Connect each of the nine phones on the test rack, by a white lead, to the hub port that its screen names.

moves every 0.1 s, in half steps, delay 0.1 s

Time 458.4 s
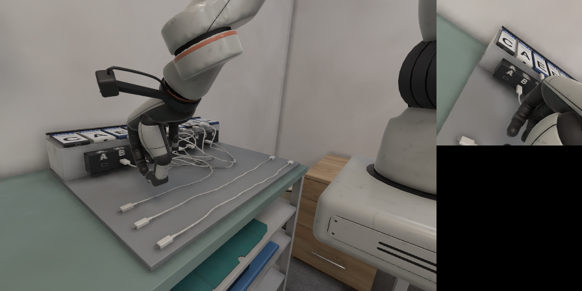C516 R466548351494599509432489573004t525548655i525585657m509562605r486557594l470556585e560407330

R492520497500476503500
R496514501500484503500
hold
R501500501499498501500
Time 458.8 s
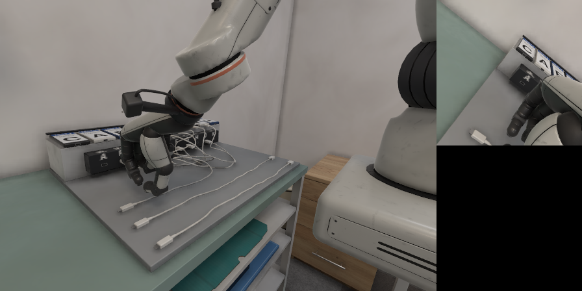C516 R464552351492599509423488563004t525548655i525585657m509562605r486557594l470556585e558407331

hold
R501498501
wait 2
Ri501500500m499500500
R501498504
hold
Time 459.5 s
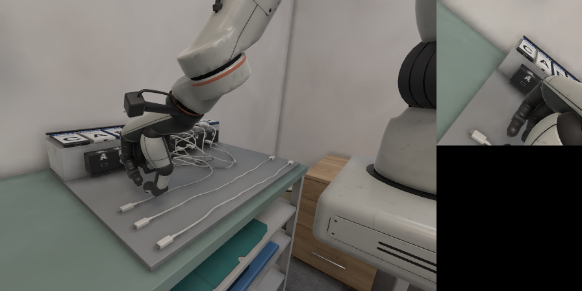C516 R464551351492599508423488563004t525549655i526585657m508562605r486557594l470556585e558407331

Ri499500500m501500500
R503498500m501500500
hold
R500504497
R493514493
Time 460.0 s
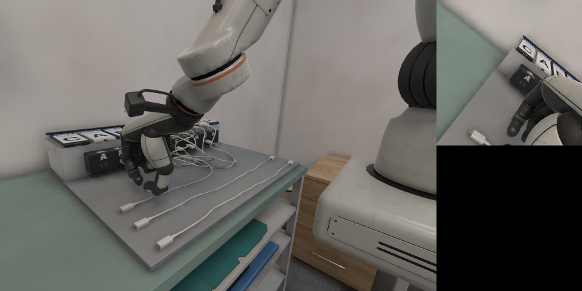C516 R464552351492599508423488563004t525549655i525585657m509562605r486557594l470556585e557407331

R489524488
R488532484
R491532487
R497528494
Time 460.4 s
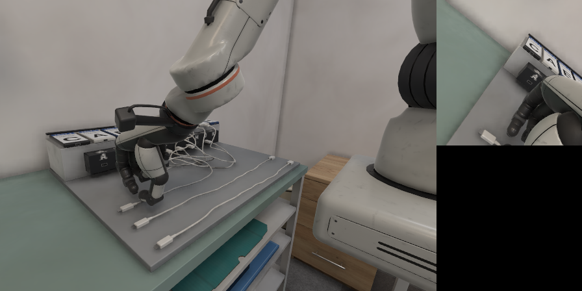C516 R462557348492599508423489563004t525549655i525585657m509562605r486557594l470556585e552410330

R501520499
R503516500
R501516501
Ri500498499l500500499
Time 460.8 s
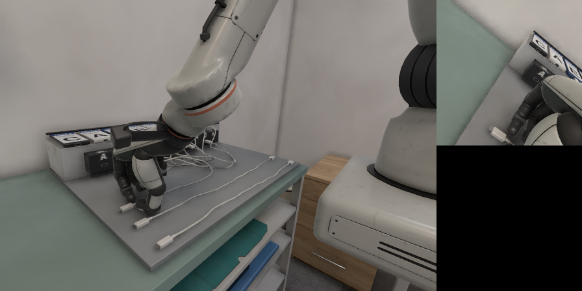C516 R461560347491599508423488563003t524549652i525585656m509562605r486557594l470556585e548412329

Rt501504500i501493498m500500497r500501497l500500497
Rt501511497i502487494m500499495r500500496l500500496
Rt502517494i503483491r500500496
Rt503516495m500500495r500500496l501501496
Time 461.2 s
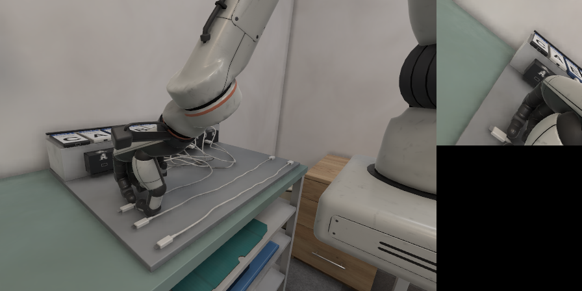C516 R461561347492599507423489563000t524554650i527576653m509561601r486557590l470556582e548412329

Rt502513497i502490496m500500495r500500496
Rt502513496r500500496l501501497
Rt502513496m500500496r500501496l500501497
Rt502515495i502488494m500500496r499501496l500501497
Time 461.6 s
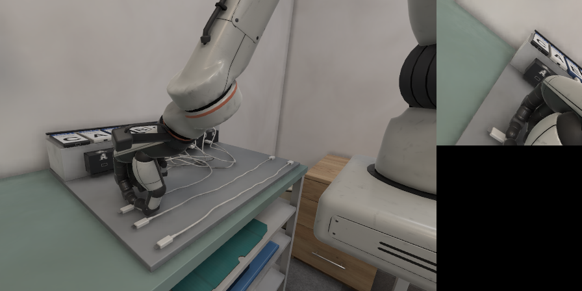C516 R461561347492599508423489563000t525556651i528575653m509561596r486557586l470557578e548412329

Rm500500496r499501496l500501497
Rm500501497r499501496l500501497
R498506504t502515494i501487493m500501497l500501497
R498496504m500502498r500502498l500501498
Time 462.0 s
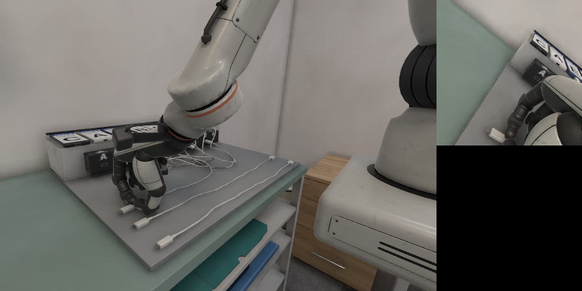C516 R462561347491599508423489563000t525556652i529575654m509562591r486558581l469558574e548412329

R500486503t502516493m500502498r500502499
R501476501t503516492i503486492r500502499
R504468499t502513494i502488494m500501499r499502499
R506462497t502508497i502492497m500501498r499502498l500501499
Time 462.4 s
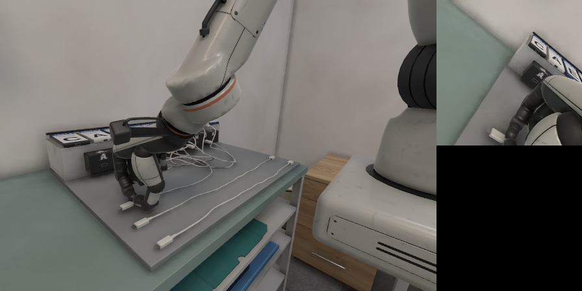C516 R461557347492599508423488563000t524557653i527575655m509564589r486560580l469559572e552410329

R506468497t502507497i501494497m500501499
Rt502508496i502492496r500501499
Rt502508497i501493497m500500501
R501500501l501499500
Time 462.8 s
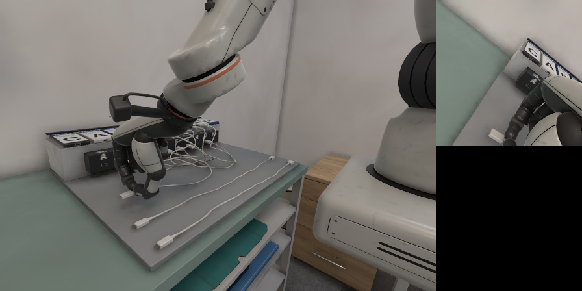C516 R462552347492599508423488563000t524557654i527575656m509565588r485562578l468560571e555408330

hold
Ri501492496r500500501
R504498504 B500501500
R507498507 B500503500
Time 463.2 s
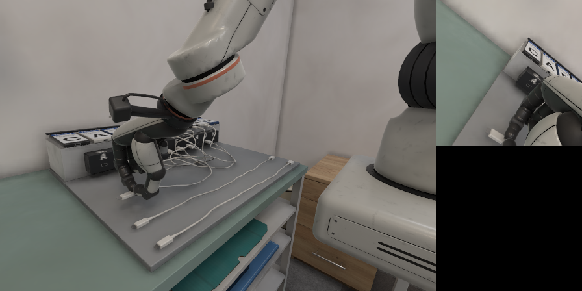C516 R462552347492599508423488563000t524557654i526575656m509565588r486561579l469560572e556408330

R510500510 B500506500
R514500512 B500509500
R516498518 B500511500
R519498520 B500513500
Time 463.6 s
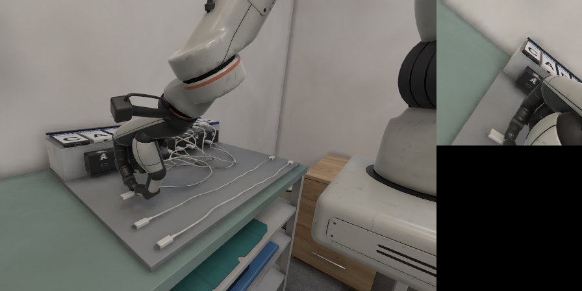C516 R462553347492599508423488563000t524557654i526575656m509565588r486561579l469559572e555408328

R520498522 B500514500
R520500522t502510495i502491495l501500501 B500515500
R519498523t502509496i502492496 B500514500
R519500520 B500514500
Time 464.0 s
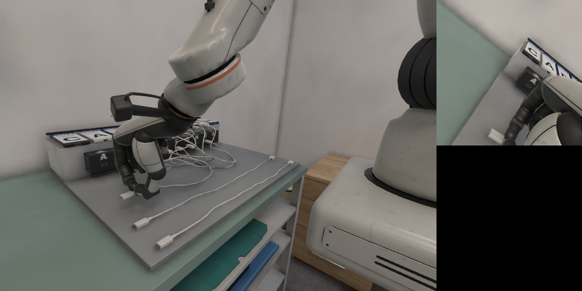C516 R462553347492599508423488563000t524557654i527575656m509565588r486561579l469559572e553406325

R518498519t502510495i502491495 B500512500
R515498516t501509495i501492495 B500510500
R512498513 B500508500
R508500509 B500505500
